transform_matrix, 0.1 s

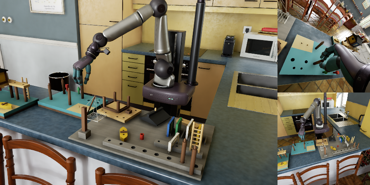R 437 -309 118, 2 -4 -100, 93 -38 3, 14, tips 15 33 125, 24 61 125, 6 62 125, -10 40 65, -22 40 58. Base. Camera 1315 393 496, -85 -37 -36, -41 91 3
matrix: 0.377 0.926 0.017 0.437 0.926 -0.376 -0.038 -0.309 -0.029 0.030 -0.999 0.118; gripper: 0.014; thumb: 0.015 0.033 0.125; index: 0.024 0.061 0.125; middle: 0.006 0.062 0.125; ring: -0.010 0.040 0.065; little: -0.022 0.040 0.058
base: 0.000 0.000 0.000

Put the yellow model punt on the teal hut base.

matrix: 0.381 0.924 0.016 0.437 0.924 -0.380 -0.038 -0.307 -0.029 0.030 -0.999 0.134; ring: -0.010 0.040 0.066
